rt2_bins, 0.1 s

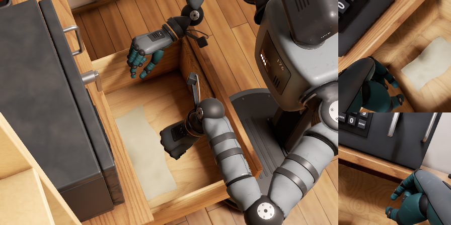R 387 -203 703, 55 36 -75, 82 -8 57, 6, tips 15 32 124, 15 62 126, 6 44 74, -10 40 66, -21 39 60. L 360 37 745, -23 3 -97, -96 13 23, 6, tips 15 -32 125, 15 -62 125, 7 -44 74, -10 -40 66, -21 -39 59. Camera 580 446 2126, -15 -33 -93, -93 38 1

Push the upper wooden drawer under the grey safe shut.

0 115 125 138 128 113 127 239 128 128 128 128 128 128 128 128 128 128 128 128 128 128 128 128 128 130 128 128 128 239 128 128 128 128 128 128 128 128 128 128 128 128 128 128 128
